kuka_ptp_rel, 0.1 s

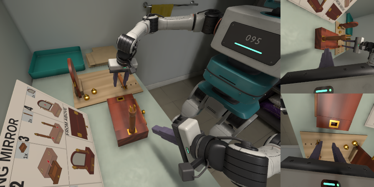R joints 79 45 -81 85 -111 99 141, 535 -343 901, 4 -27 -96, 97 -22 10, 42. L joints 47 10 -19 77 -110 92 36, 564 12 958, 7 -78 -62, 5 -61 79, 0. Torso joints 363. Base. Camera 762 167 1367, -42 -58 -70, -84 55 6

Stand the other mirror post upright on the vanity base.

R: PTP_REL {A1 -0.04, A2 -0.11, A3 -2.84, A4 0.40, A5 -3.16, A6 2.87, A7 -0.39}
L: PTP_REL {A1 -0.02, A2 0.01, A3 0.01, A4 0.06, A5 0.00, A6 0.01, A7 0.02}
